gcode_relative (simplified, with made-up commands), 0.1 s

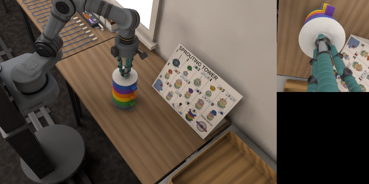R 438 -217 245, 0 0 -100, 49 87 0, 31. Base. Camera -23 -810 1092, 41 44 -80, 79 -61 8

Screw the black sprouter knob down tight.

G91 G1 X0.0 Y0.0 Z0.0 A0.0 B0.0 C0.0 S50.4
